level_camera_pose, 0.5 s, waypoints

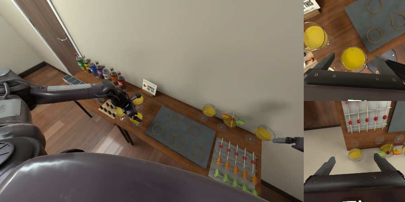R 639 538 119, 18 94 30, -85 0 53, 110. L -101 642 360, 31 94 14, 42 0 -91, 110. Base. Camera 819, 0 81 58, 100 0 0
R660634280518594530415500553110 L475661340531594514542500409110 B500500500

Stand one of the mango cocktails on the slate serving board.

L474675340531594514542500409110
